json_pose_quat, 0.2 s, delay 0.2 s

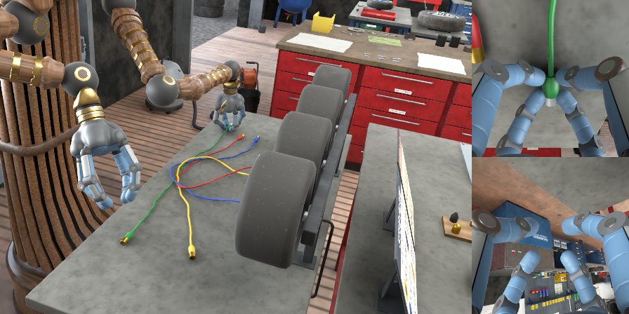R 572 -557 259, 52 -34 -78, 85 16 50, 49, tips 0 -34 179, 33 -1 179, 0 34 179, -34 0 179. L 501 454 18, 0 20 -98, -70 -70 -14, 25, tips 0 23 175, 22 0 174, 1 -22 175, -22 2 175. Base. Camera 1043 -1259 829, -24 85 -47, 94 33 10
{"right": {"position": [0.572, -0.557, 0.259], "rotation": [0.324, 0.645, 0.689, 0.060], "gripper": 0.049, "thumb": [0.000, -0.034, 0.179], "index": [0.033, -0.001, 0.179], "middle": [0.000, 0.034, 0.179], "ring": [-0.034, 0.000, 0.179]}, "left": {"position": [0.501, 0.454, 0.018], "rotation": [0.091, -0.920, 0.379, 0.037], "gripper": 0.025, "thumb": [0.000, 0.023, 0.175], "index": [0.022, 0.000, 0.174], "middle": [0.001, -0.022, 0.175], "ring": [-0.022, 0.002, 0.175]}, "base": [0.000, 0.000, 0.000]}

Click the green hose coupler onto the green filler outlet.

{"right": {"gripper": 0.048, "thumb": [0.000, -0.034, 0.178], "index": [0.034, 0.000, 0.178], "middle": [-0.001, 0.035, 0.179]}, "left": {"position": [0.506, 0.454, 0.043], "rotation": [0.090, -0.920, 0.381, 0.030], "gripper": 0.010, "thumb": [0.000, 0.013, 0.170], "index": [0.005, 0.001, 0.165], "middle": [-0.001, -0.005, 0.164], "ring": [-0.004, -0.001, 0.165]}}
